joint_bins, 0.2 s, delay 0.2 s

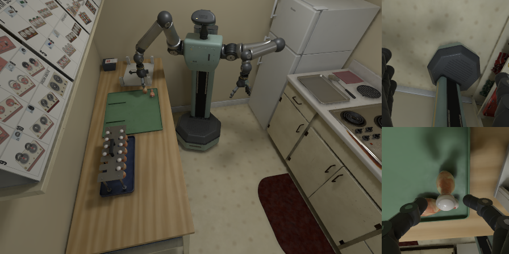R joints 147 -3 125 133 31 26 -54, 327 -457 105, 0 0 -100, -94 -33 0, 45, tips 0 -32 145, 23 100 131, 0 31 147, -23 102 129. L joints 155 67 -140 138 -83 23 -90, 354 341 131, 0 0 -100, 48 -88 0, 126, tips 0 76 145, 23 -74 147, 0 -74 147, -23 -74 147. Torso joints 673. Base. Camera 1650 154 1106, -67 -10 -74, -16 99 1

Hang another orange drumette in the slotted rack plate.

128 128 127 128 128 128 127 62 128 134 128 128 128 128 128 123 128 128 128 128 128 128 128 128 128 128 128 255 128 128 128 128 128 128 128 128 128 128 128 128 128 128 128 128
